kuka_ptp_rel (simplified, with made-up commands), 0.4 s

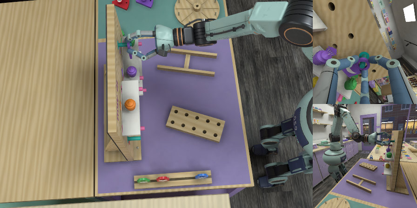R joints 30 35 101 -37 -52 85, 686 -259 366, 99 -2 -10, 4 -86 50, 29, tips 0 -25 146, 17 9 145, -21 11 146. Torso joints 302. Base. Camera 573 342 1368, 3 -35 -94, -100 6 -6

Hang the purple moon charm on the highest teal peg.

PTP_REL {A1 -0.65, A2 1.40, A3 -2.45, A4 0.25, A5 1.10, A6 0.33}
GRIP(13.3)
